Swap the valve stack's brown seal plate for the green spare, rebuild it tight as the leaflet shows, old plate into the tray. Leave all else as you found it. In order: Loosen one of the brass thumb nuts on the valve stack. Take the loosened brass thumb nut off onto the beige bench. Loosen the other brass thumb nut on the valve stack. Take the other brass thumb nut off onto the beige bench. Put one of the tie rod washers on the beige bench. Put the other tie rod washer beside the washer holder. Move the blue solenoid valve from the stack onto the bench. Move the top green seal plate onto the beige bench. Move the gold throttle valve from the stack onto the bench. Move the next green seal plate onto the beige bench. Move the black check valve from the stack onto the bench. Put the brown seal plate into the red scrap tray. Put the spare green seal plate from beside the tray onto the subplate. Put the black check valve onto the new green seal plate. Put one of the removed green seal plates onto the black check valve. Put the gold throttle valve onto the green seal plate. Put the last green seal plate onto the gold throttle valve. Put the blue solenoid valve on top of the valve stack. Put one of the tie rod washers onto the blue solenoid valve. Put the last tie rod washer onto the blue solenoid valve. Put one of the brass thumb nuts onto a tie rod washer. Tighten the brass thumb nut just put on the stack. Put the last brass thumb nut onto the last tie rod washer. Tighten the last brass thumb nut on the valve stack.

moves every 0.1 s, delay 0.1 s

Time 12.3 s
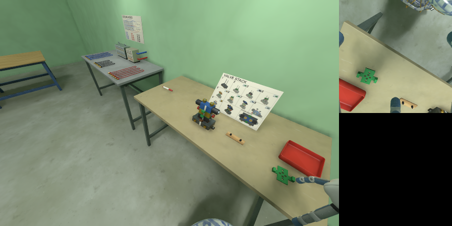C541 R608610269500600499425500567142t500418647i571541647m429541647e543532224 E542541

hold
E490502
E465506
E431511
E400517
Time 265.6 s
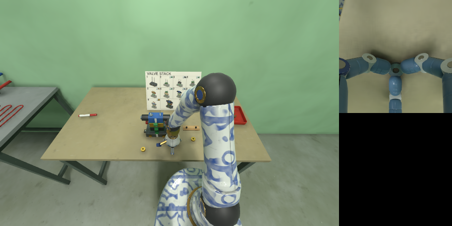C548 R506681339500600500501500600016t500484632i514508632m486508632e529546310 E500548

R500483500
R499474501t500503499i495497497m505497497
R498463503t500503498i494497496m506497496
R497455506t500504498i493496496m507497496
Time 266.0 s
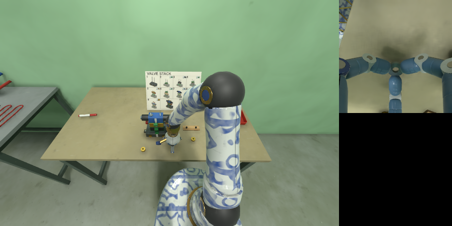C548 R505674339500600500501500600016t500484632i514508632m486508632e531542305 E500548

R495451509t500505497i493496495m508496495
R493451512i492496495
R490452515t500506496i491495494m509496494
R489453518m510495493
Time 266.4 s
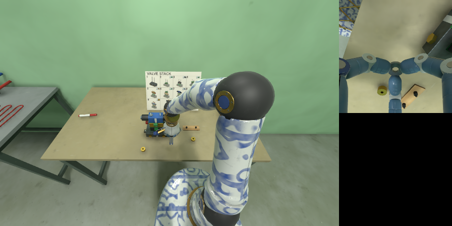C548 R503654343500600500501500600016t500484632i513508632m486507632e534535292 E500548

R487455522t500507496i490495493m511495493
R485457525
R483461528t500508495i489494492m512494492
R482465531i488493491m513494491
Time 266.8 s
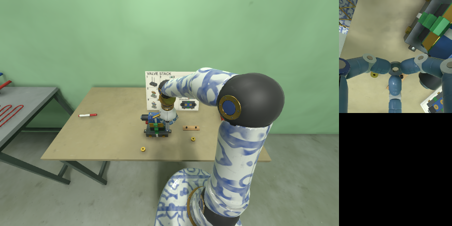C548 R498635352500600500501500600016t500484632i513508632m486507632e534534289 E500548

R480476535t500509494m513493490
R480488535i487492490m514493490
R485502526
R491510514
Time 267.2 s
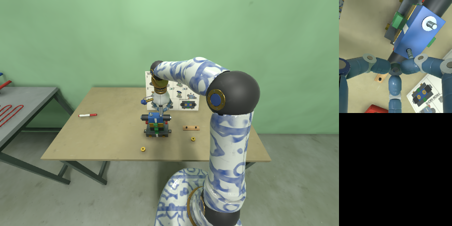C548 R490624365500600499501501600016t500484632i513508632m486507632e531539299 E500548

R497508505
R499503501
hold
hold
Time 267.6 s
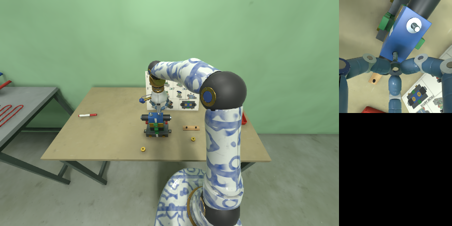C548 R488627369500600500501500600016t500484632i513508632m486507632e530542303 E500548

R501504500
R501508500
R501509500
R500508500
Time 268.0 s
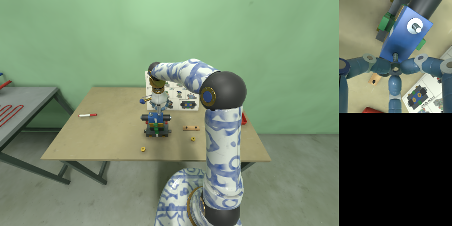C548 R488628369500600500501500600016t500484632i513508632m486507632e530542304 E500548

R500506500
R500505500e504501503
hold
hold
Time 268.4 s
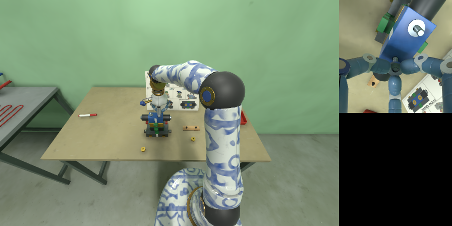C548 R488631369500600500502500600016t500484632i513508632m486507632e530543305 E500548

R500500500
hold
R501501500
R500504500
R500507500
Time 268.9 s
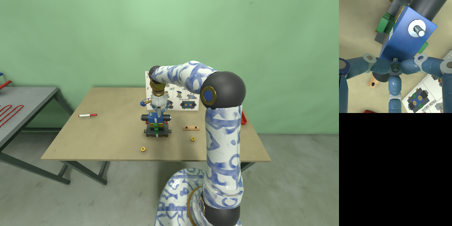C548 R488632369500600500501500600016t500484632i513508632m486507632e531543305 E500548

R500508500
R500507500
R500506500
R501505500
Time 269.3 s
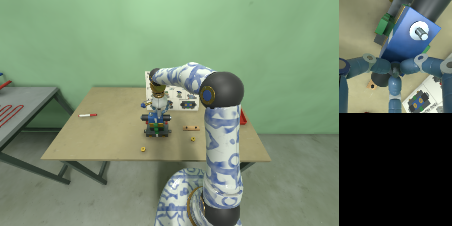C548 R488635369500600500501500600016t500484632i513508632m486507632e530543306 E500548

R501503500
hold
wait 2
Rt500505497i493496496m508497496
Rt500500499i499500500m501500500
